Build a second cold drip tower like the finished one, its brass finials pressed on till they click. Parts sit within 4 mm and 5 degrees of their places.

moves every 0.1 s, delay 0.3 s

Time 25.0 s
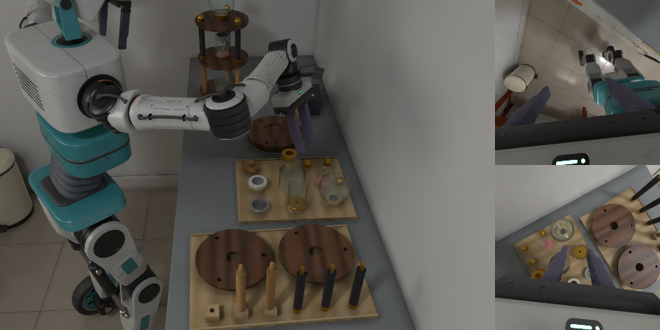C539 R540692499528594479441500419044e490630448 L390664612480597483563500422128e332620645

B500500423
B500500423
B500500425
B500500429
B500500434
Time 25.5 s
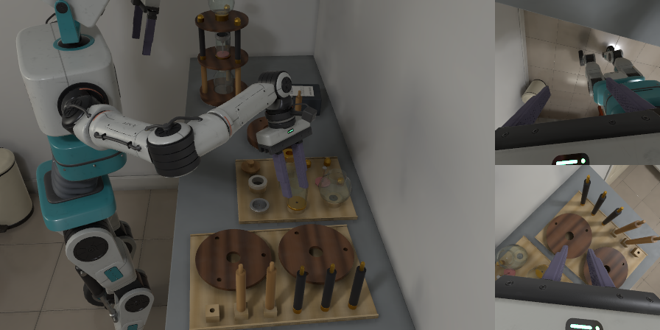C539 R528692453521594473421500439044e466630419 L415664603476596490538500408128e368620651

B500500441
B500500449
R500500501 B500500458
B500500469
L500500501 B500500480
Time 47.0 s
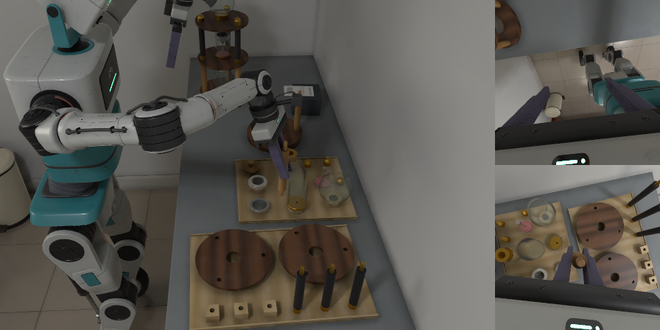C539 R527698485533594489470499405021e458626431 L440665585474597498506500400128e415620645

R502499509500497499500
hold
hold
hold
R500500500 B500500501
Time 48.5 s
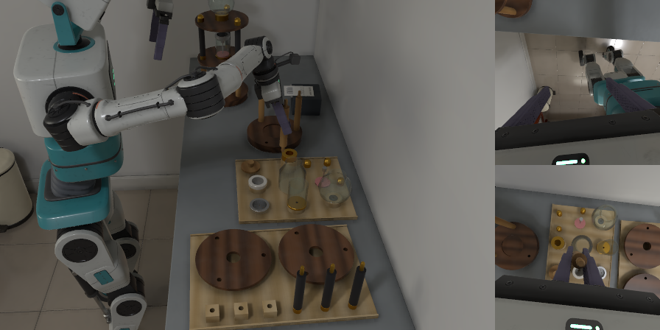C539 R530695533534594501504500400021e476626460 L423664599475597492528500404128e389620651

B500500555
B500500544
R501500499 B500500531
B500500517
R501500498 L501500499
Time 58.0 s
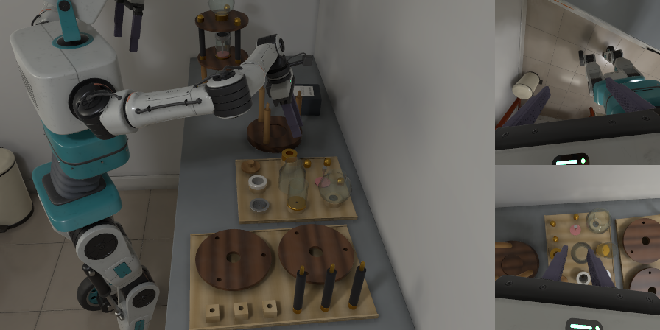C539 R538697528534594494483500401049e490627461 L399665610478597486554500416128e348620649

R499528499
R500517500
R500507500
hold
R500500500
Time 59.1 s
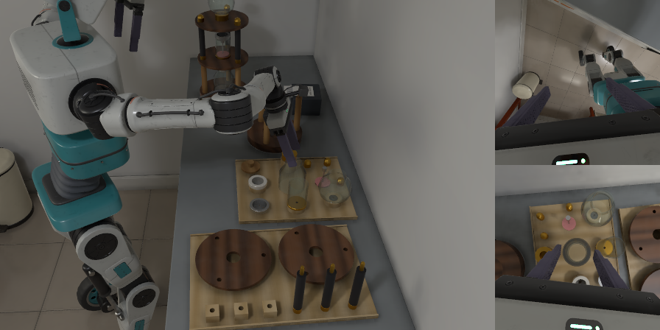C539 R536716523534594493480500402074e492635458 L399665610478597486554500416128e348620649

R500507500
R500503500
hold
hold
R500499500500500500470
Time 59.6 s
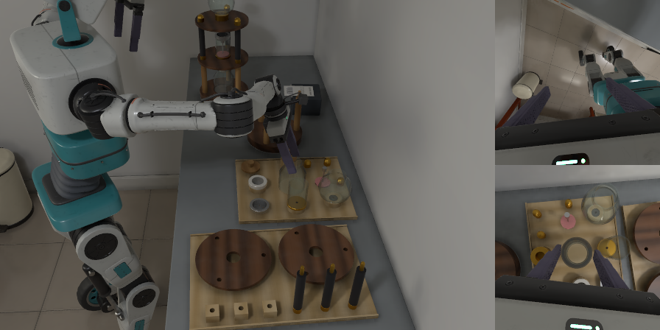C539 R536722523534594493480500402074e492637459 L399665610478597486554500416128e348620649

hold
hold
hold
hold
hold
R500499500
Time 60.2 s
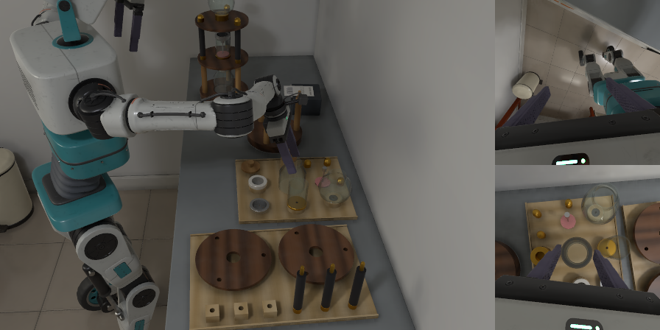C539 R536722523534594493480500402064e492637459 L399665610478597486554500416128e348620649

R500491500
R500481500e498490498
R500467500e496484495
R500456502e496482498
R502450507e497482504
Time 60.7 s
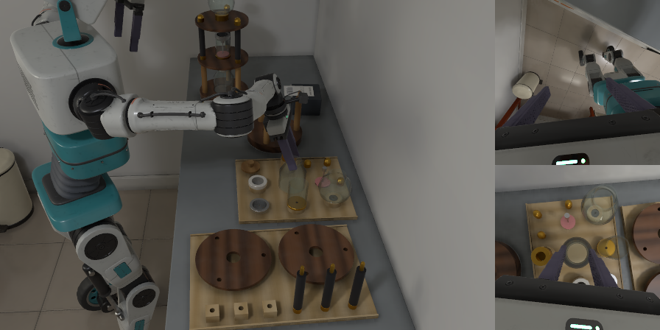C539 R536720523534594493480500402051e492637459 L399665610478597486554500416128e348620649

R505452515500498500500e498481512
R509462527500492500500
R512473539500486500500
R515481546500485500500
R515485550500485499500
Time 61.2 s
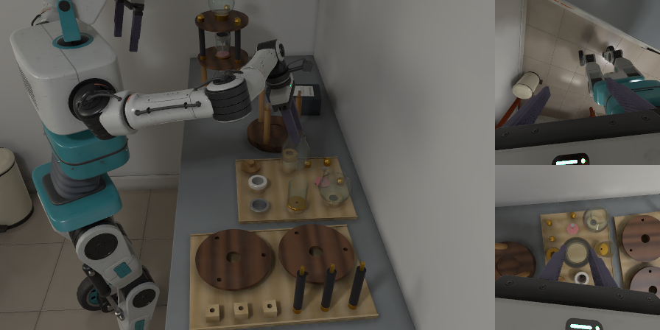C539 R538696528533594494483500401051e490628460 L399665610478597486554500416128e348620649

R510485552501484499500
R504485552501484499500
R497484552501484499500
R489485551500484499500
R482484549500484499500
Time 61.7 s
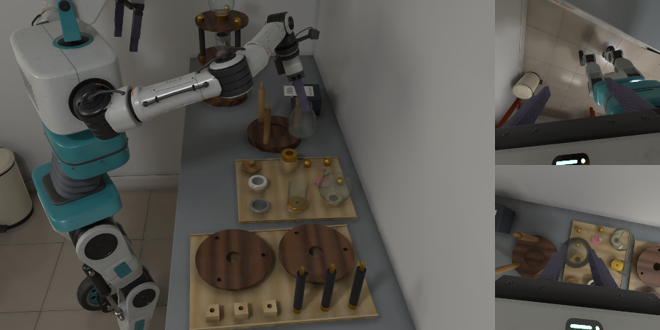C539 R544687554533594504512500401051e491625481 L399665610478597486554500416128e348620649

R476486546501484499500
R473493543501483500500
R474502540500484500500
R478519533500489500500
R483534525501493500500
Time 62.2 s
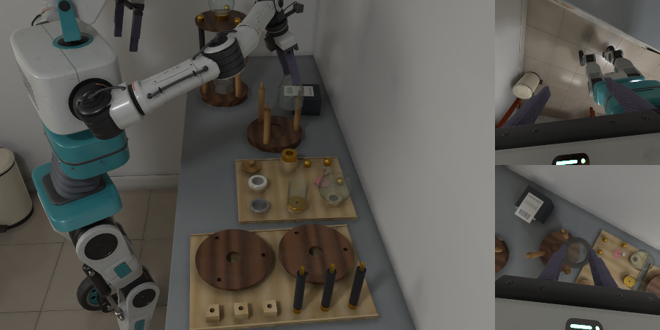C539 R535679581531594514542500409051e486624501 L399665610478597486554500416128e348620649

R491545513
R496550505e504518501
R499550501e504519501
R499544500
R500533499
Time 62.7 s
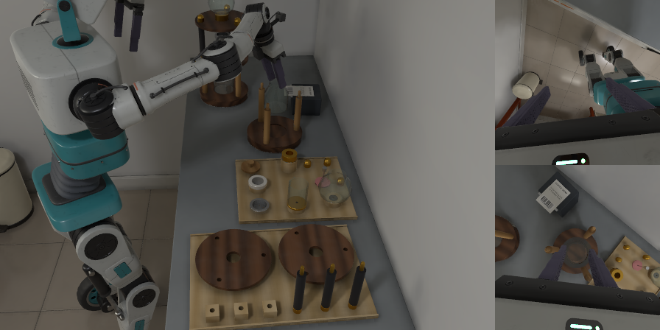C539 R526695594528594519555500417051e484631509 L399665610478597486554500416128e348620649

R500520499
R500509499
hold
hold
hold
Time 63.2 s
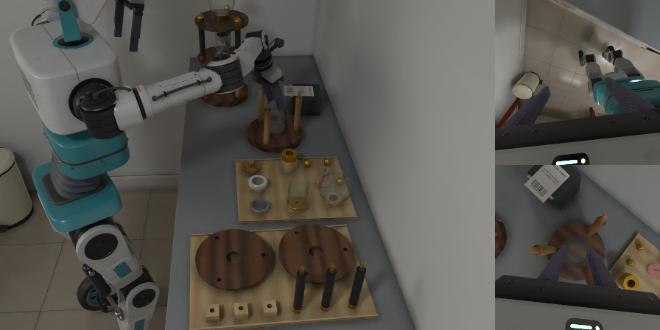C539 R526714594528594519555501417051e486640510 L399665610478597486554500416128e348620649

hold
hold
R500498500
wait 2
R500500500
R501504500
R501507500499500499500
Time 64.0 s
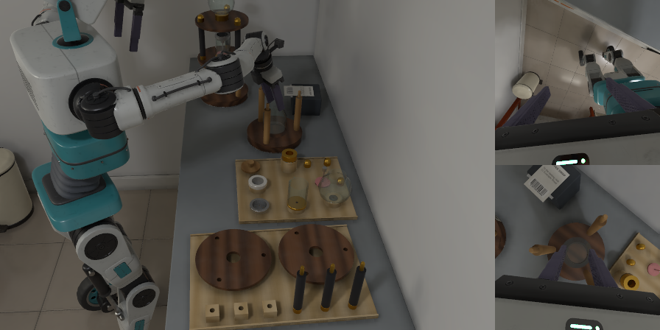C539 R526714594528594519555501417051e486640510 L399665610478597486554500416128e348620649

R501509500
R500508500
hold
hold
hold
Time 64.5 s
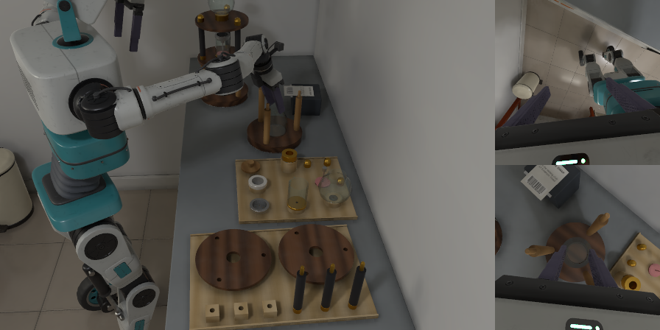C539 R526717594529594518555499417051e486641511 L399665610478597486554500416128e348620649

R499502500500500500513
hold
hold
R500501501
R500495501
R500487500
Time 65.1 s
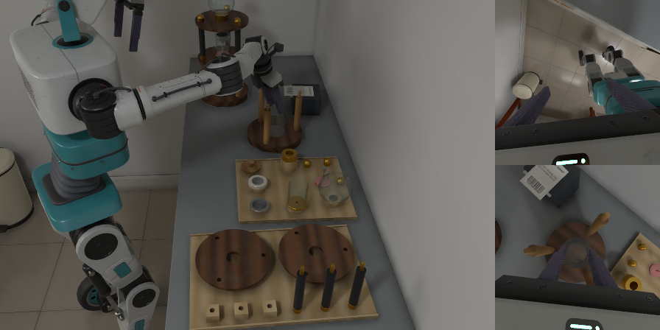C539 R526718594529594519555500416059e486642510 L399664610478597486554500416128e348620649

R500476500
R500464499
R500455499
R500450497
R497457487500502501516
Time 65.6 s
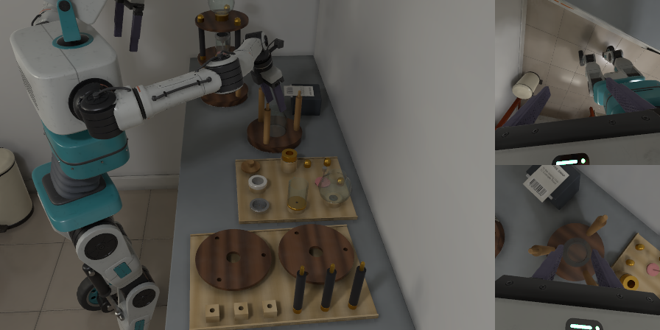C539 R526712594529594519555500417064e486639510 L399665610478597486554500416128e348620649

R493472471500506501500
R491490458500509500500
R490505452500511500500
R488514450499511500500
R488517449499510501500
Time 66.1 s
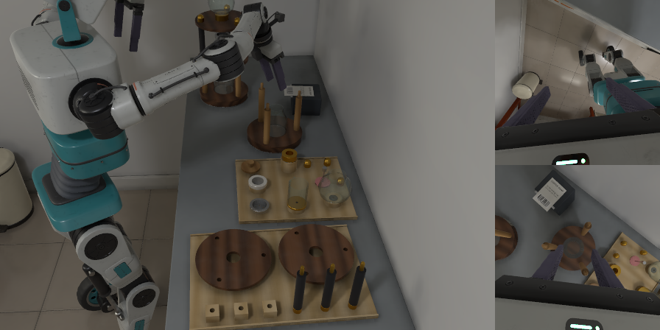C539 R524690588529594518552500414067e486627503 L399665610478597486554500416128e348620649

R488517449500511501500e503497457
R488517448500511501500e501499459
R487517449499511501500
R488518450499511501500
R489521452499512500500
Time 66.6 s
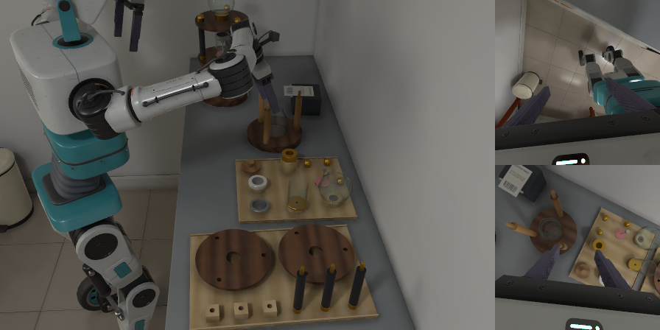C539 R519696561533594512534500406080e491625478 L399665610478597486554500416128e348620649

R489524455499514500500
R490531460499512501500
R492539467500506501500
R494544475
R496545483e500516493
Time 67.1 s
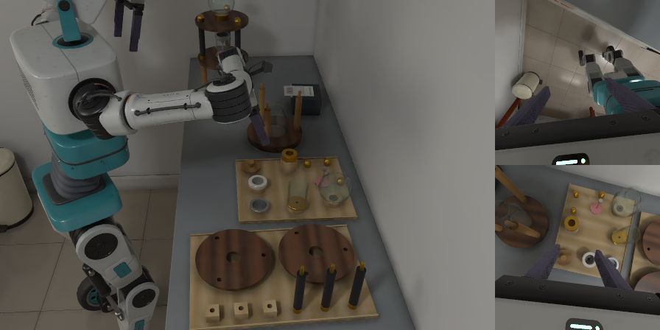C539 R512707534535594504511500401080e490629458 L399665610478597486554500416128e348620649

R497539491
R498528497
R500516499
hold
R500501500
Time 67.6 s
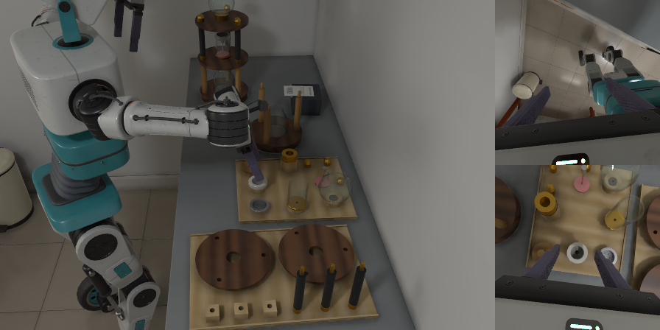C539 R509729522534594502506500400080e490638450 L399665610478597486554500416128e348620649

hold
hold
R500506500
R501512500
R501514500499500500500
R500513500
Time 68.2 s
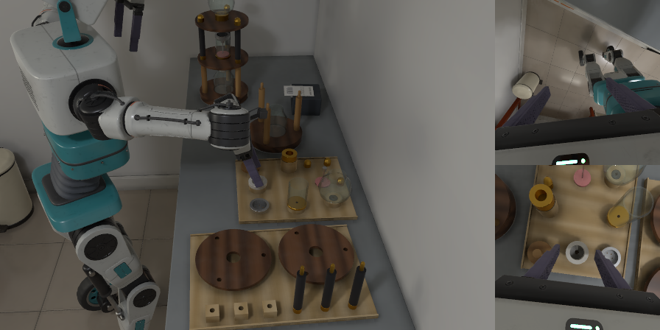C539 R509733522534594502506500400080e490640451 L399665610478597486554500416128e348620649

R500508500
R500503500
hold
hold
R500500500500500500470
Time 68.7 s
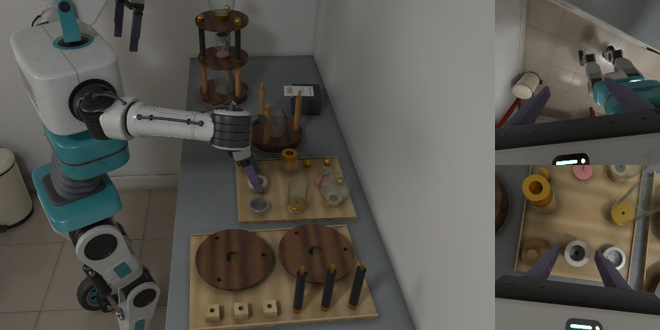C539 R509739521534594501506499400080e491643453 L399665610478597486554500416128e348620649

hold
hold
hold
hold
hold
R500499500
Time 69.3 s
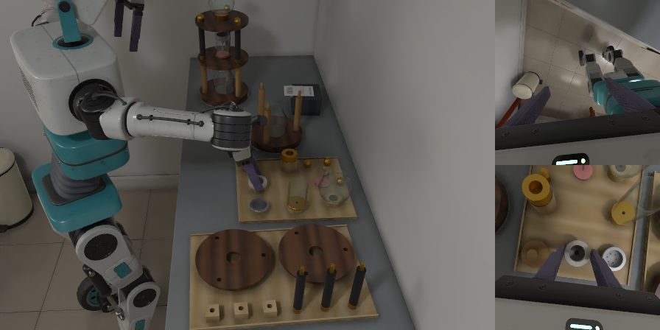C539 R509740521534594501506499400057e491643453 L399665610478597486554500416128e348620649

R500492500
R500483500
R500474500
R500467500
R500457500e494480490
R500450501e494478492
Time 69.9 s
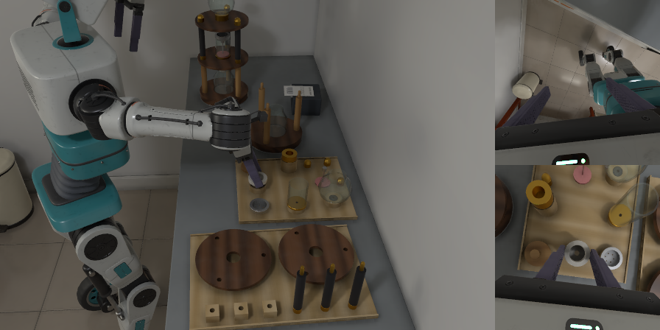C539 R509735521534594502506500400057e491641452 L399665610478597486554500416128e348620649

R501449506e496480498
R504452513500499500500e498481507
R506460522500495500500e500482514
R507469530500490500500
R510477540500486499500
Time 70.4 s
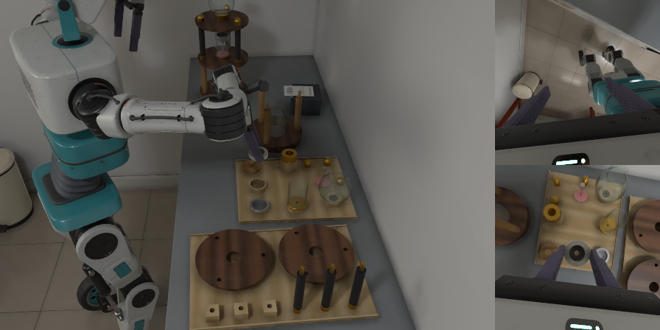C539 R510710523534594502506500400057e488632448 L399664610478597486554500416128e348620649

R512483547500484499500
R512486550501483500500
R512486551501483500500
R512486552501484500500
R512487552501484499500
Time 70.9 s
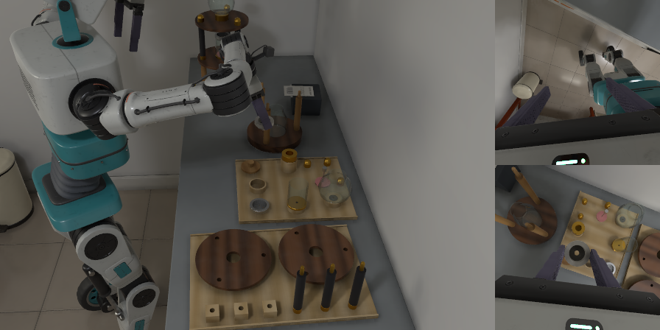C539 R514695544533594509529499404057e489624461 L399664610478597486554500416128e348620649

R511487551501484499500
R511489548501483499500e497501539
R510494541501482499500e497504533
R508500535501483499500e497508527
R508512533501487500500e496511529
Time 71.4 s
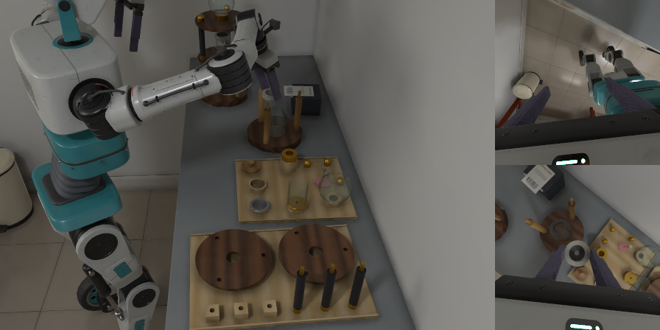C539 R520688572527594519557500418057e490624483 L399665610478597486554500416128e348620649

R508522533500493500500e494516533
R507533526500497499500
R505539517
R503533507
R501523501
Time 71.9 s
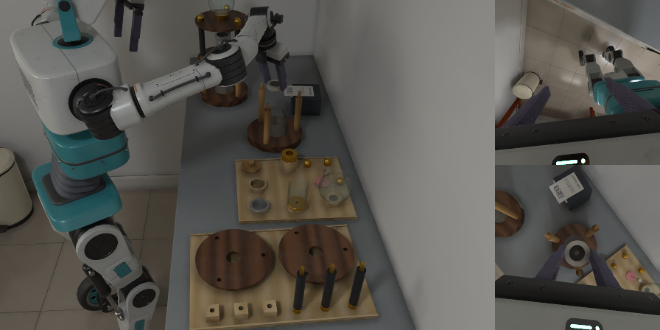C539 R525694591522594525575500434057e488629501 L399664610478597486554500416128e348620649

R500511500
hold
hold
hold
R500504500
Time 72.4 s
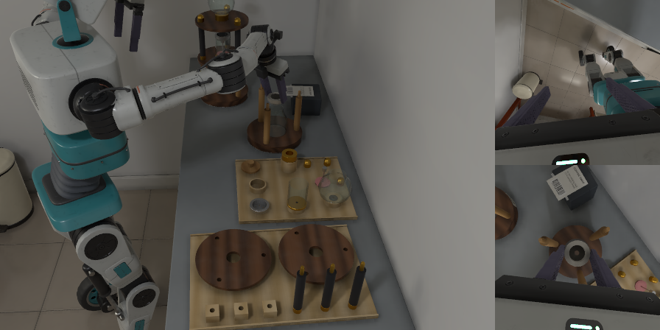C539 R526707594523594526575500434057e487637506 L399665610478597486554500416128e348620649

R501507499
R502509499
R501508500
R500509500
R500510500
R500510500
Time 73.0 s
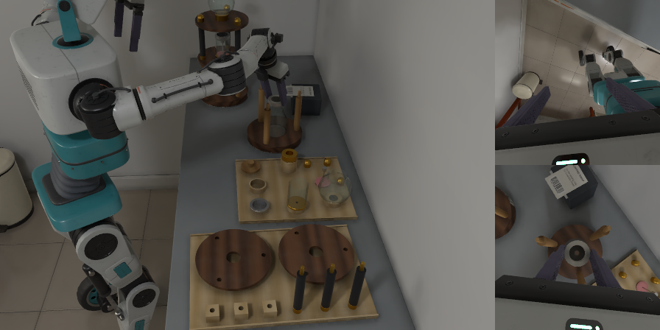C539 R526710594523594525575500434057e488639506 L399665610478597486554500416128e348620649

R500509500
R500506500
hold
hold
hold
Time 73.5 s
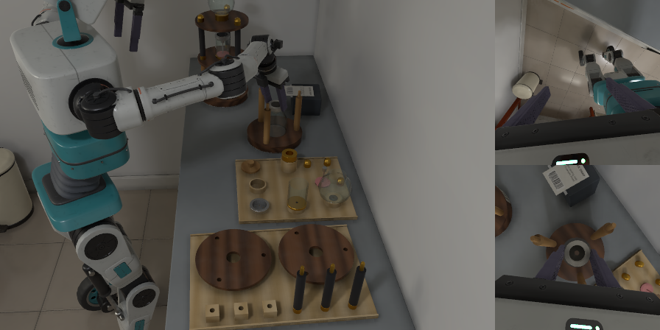C539 R526715594523594525575500434057e488641506 L399665610478597486554500416128e348620649

R500501500500500500513
hold
hold
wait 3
R500498500
R500492500
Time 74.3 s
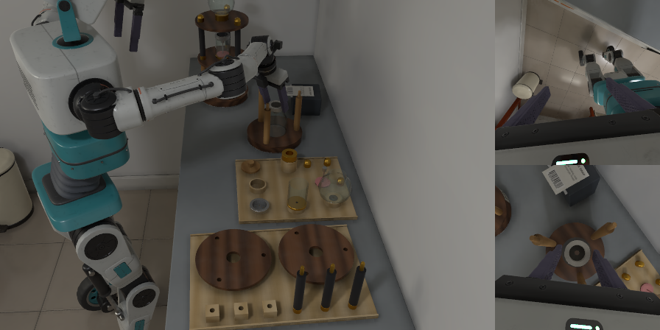C539 R526715594523594525575500434070e488641506 L399665610478597486554500416128e348620649

R499486498
R495488487498499501500
R491495474497497503500
R487505462496496503500
R483513455495495504534
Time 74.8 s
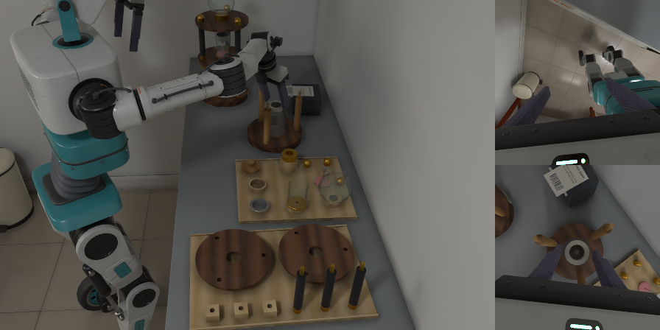C539 R525711593523594525575500434070e488640506 L399665610478597486554500416128e348620649

R481517452494495504500
R481517452494495504500
R481517452494495504500e503498463
R482517451494496505500
R482516451494496505500
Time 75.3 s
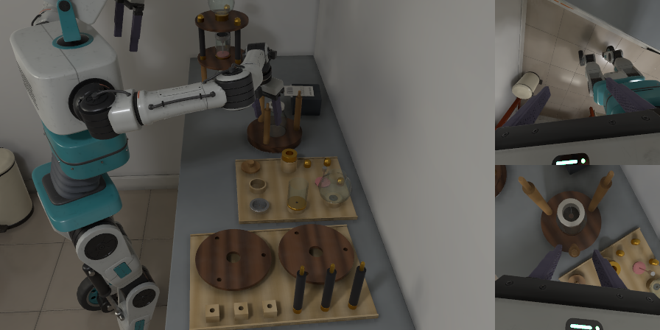C539 R517716571516597518580499440072e493638488 L399665610478597486554500416128e348620649

R482517451494495505500
R481517452494495504500
R481516453494495504500
R483515454494495504500
R485515458494496504500
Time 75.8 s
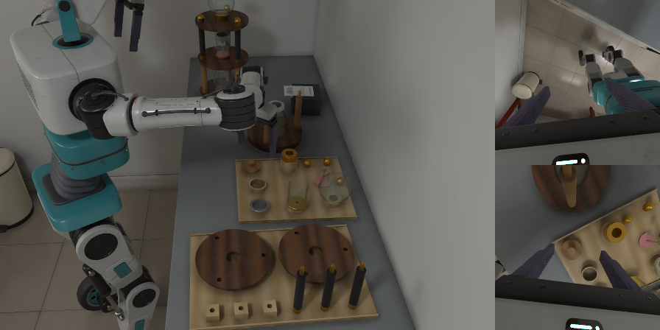C539 R507725544507599509585499448104e494639467 L399665610478597486554500416128e348620649

R488511469496497503500
R492508480497498502500
R496504490
hold
hold
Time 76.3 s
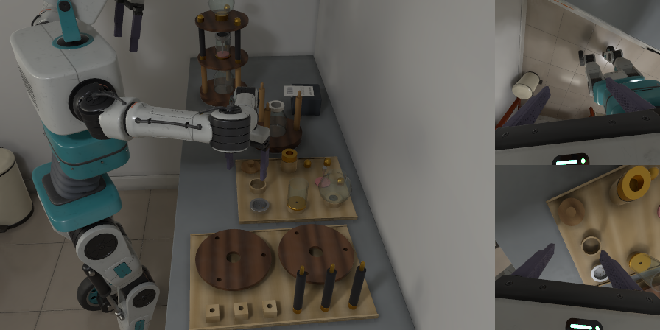C539 R499733523501600501589500455104e491642452 L399664610478597486554500416128e348620649

hold
B500500497
B500500486
B500500472
R501500499 L501500499 B500500458
B500500446
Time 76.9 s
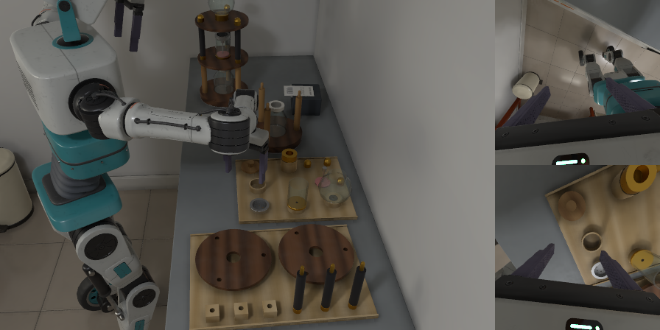C539 R499733521500600500589500455104e490642450 L399665610478597486554500416128e348620649

R500500499 B500500437
B500500431
B500500429
L501500500 B500500429
B500500433
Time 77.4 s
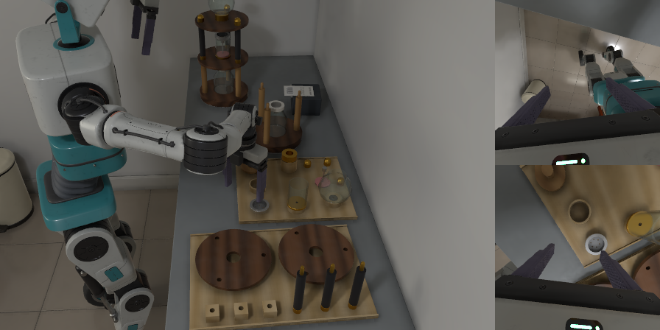C539 R497733499500600500580500440104e476642431 L414665604476597490539500408128e371620651

L500500500 B500500440
B500500449
B500500461
L499500501 B500500475
R500500501 B500500489
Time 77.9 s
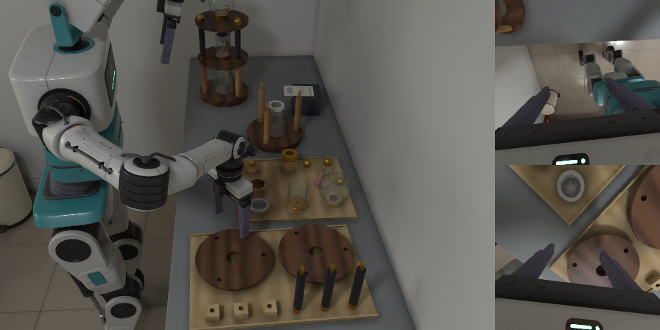C539 R488733468500600500562500421104e450642407 L435665590474596496514500401128e405620648

R501500501e502496502
R501500501
hold
hold
R500505500
